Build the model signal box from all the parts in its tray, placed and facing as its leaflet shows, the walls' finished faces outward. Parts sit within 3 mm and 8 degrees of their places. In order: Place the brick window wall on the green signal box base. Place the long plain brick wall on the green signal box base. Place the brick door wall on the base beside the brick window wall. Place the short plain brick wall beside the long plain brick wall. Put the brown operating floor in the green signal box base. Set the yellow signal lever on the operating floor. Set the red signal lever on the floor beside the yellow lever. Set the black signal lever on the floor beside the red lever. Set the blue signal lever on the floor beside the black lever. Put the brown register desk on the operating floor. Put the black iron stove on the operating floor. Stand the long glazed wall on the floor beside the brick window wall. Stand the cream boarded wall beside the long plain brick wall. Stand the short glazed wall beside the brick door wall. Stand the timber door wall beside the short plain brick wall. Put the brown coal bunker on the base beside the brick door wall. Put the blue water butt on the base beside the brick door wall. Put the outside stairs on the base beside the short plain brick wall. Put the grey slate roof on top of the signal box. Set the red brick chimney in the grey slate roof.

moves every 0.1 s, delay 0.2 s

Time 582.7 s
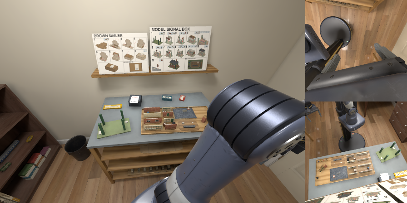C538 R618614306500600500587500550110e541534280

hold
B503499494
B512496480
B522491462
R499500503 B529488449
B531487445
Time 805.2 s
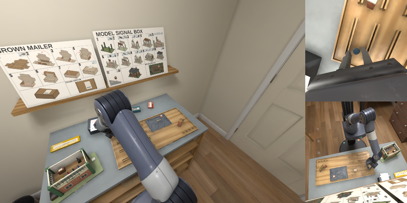C538 R442684377517594530587500451033e472564321

R501501499
hold
hold
R501499500500500500492
hold
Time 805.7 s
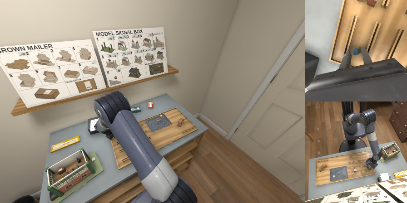C538 R442685377517594530587500451033e471565321

R501499500500500501492
R501499500500500501492
R501499499500500500492
hold
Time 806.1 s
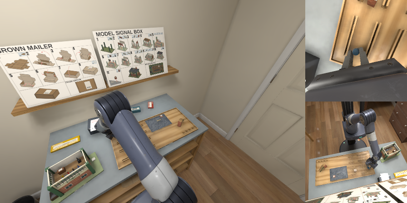C538 R442685377516594530587500451020e471565321

hold
R501499500500500500492
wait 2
R501492500
R501484500
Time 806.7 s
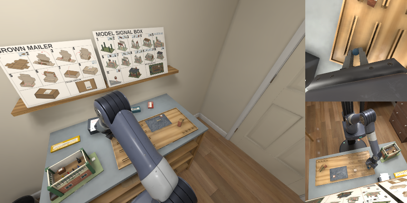C538 R442685377517594530587500451019e471565321

R501474500
R501466500
R501457499
R500450498
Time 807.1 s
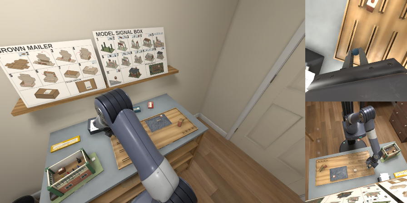C538 R442677377517594530587500451019e473562319

R494453493
R487462486500501500500
R477476476500503500500
R468486467500505500500
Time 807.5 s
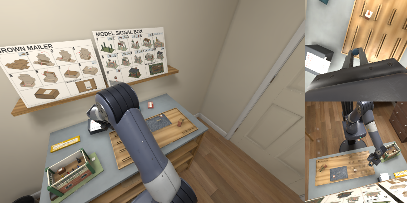C538 R440658375516594530587500451019e480553312

R463493462500505500500
R461494461500505500500
R461495460500506500500
R461495460500506500500
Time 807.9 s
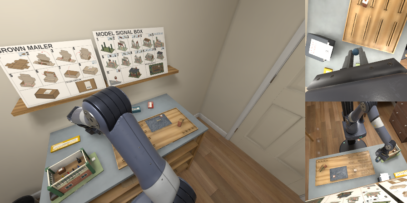C538 R426652361519594529584500445019e475552305

R462495461500506501500
R462495461499506501500
R463495461500506500500
R462495460500507500500
